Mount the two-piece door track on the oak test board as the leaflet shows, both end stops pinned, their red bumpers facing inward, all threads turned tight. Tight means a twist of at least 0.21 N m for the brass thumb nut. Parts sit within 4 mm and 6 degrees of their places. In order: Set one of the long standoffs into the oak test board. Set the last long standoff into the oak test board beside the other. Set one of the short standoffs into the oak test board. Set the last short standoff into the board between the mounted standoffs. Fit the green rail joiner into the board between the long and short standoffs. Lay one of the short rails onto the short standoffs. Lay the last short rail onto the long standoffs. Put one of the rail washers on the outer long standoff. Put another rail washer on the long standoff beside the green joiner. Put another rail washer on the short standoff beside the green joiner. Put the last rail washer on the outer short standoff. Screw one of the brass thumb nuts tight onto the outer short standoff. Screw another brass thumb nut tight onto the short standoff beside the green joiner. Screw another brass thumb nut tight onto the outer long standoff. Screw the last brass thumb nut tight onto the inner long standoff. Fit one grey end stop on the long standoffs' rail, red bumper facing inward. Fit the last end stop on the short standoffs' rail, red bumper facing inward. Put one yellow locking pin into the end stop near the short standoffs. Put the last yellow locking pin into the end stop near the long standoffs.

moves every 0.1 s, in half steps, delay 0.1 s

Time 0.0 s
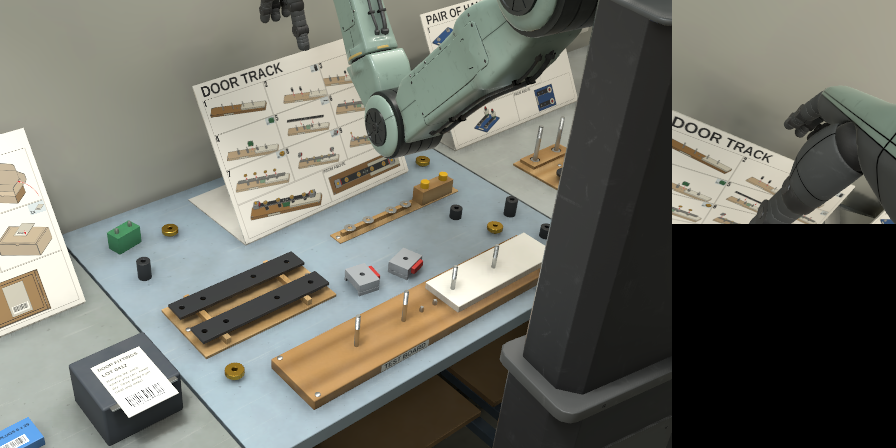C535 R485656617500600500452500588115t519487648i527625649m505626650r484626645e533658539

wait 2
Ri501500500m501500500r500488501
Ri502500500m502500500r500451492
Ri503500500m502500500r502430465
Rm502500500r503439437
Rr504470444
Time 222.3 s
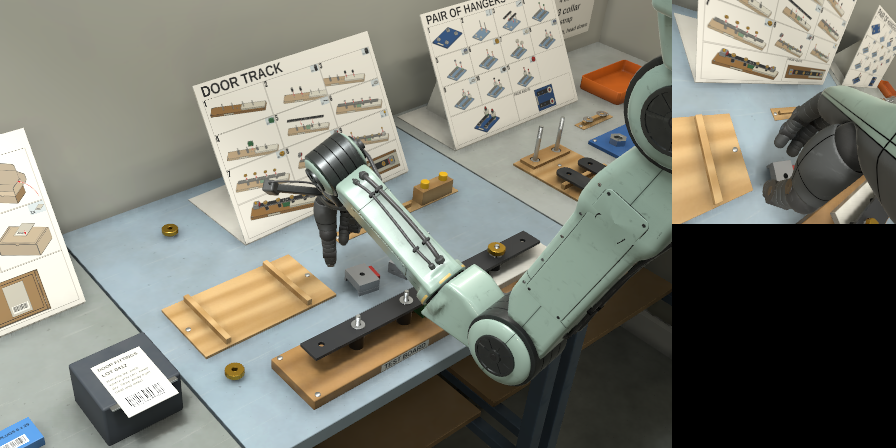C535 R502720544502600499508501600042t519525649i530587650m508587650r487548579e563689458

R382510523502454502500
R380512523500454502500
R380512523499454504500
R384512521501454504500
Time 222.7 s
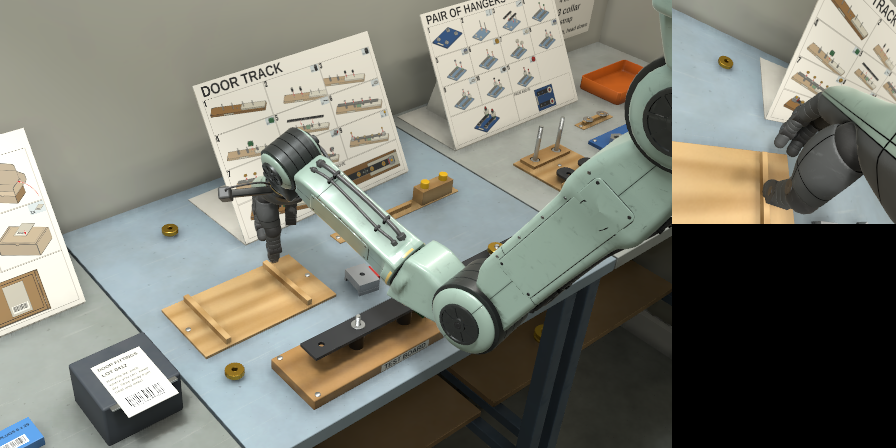C535 R472723549502600499468502595042t519525649i530587650m508587650r487548579e551682466

R390512521501456504500
R399516520501460504500
R413524519501466504500
R432532514500472502500
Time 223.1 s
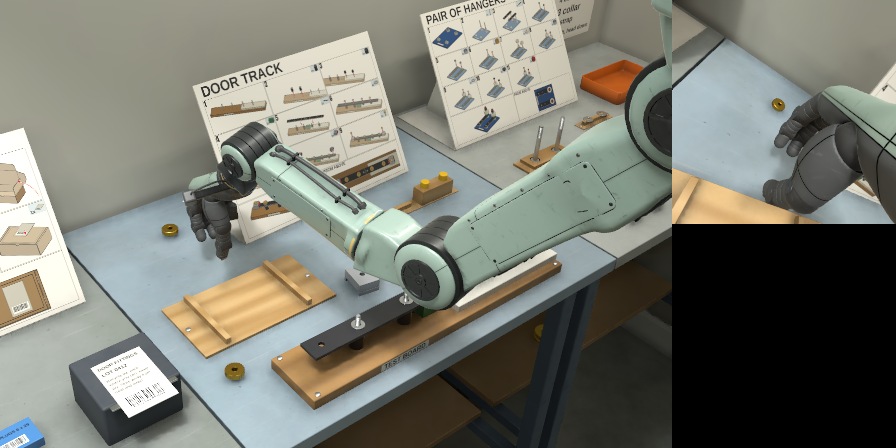C535 R453727552502600499445502584042t519525649i530587650m508587650r487548579e539671475

R458534508500482502500
R481530505501492504500
R495518503
R502506502
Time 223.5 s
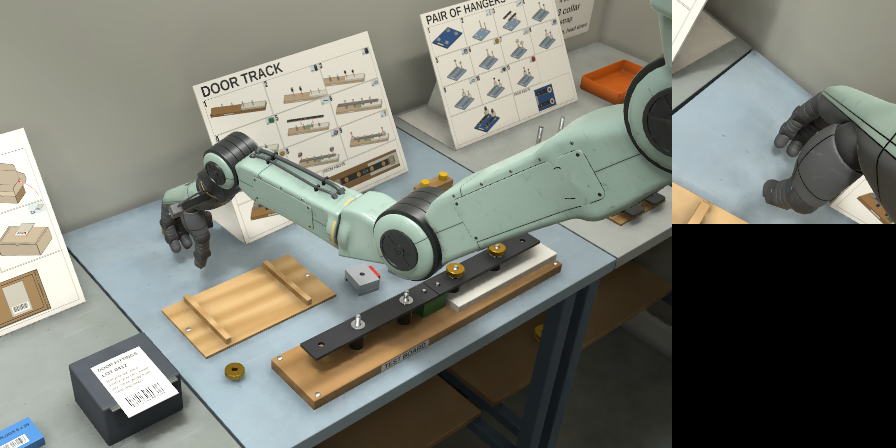C535 R447733553501600499438501578042t519525649i530587650m508587650r487548579e535667478

hold
R502502500500500500500
B501500500
B509500500
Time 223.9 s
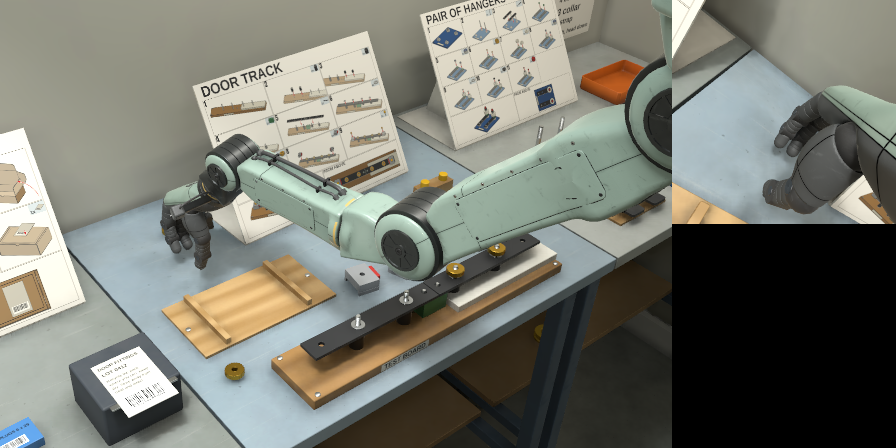C535 R447733554500600499438501578042t519525649i530587650m508587650r487548579e535667479

B523500500
B536500500
B545500500
B547500500
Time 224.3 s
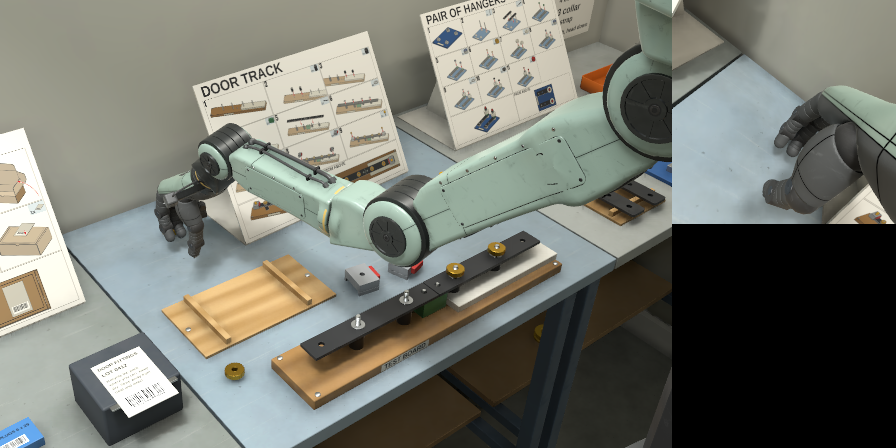C535 R441733566500600500438500578042t519525649i530587650m508587650r487548579e529667491

B543500500
B534500500
B521500500
hold
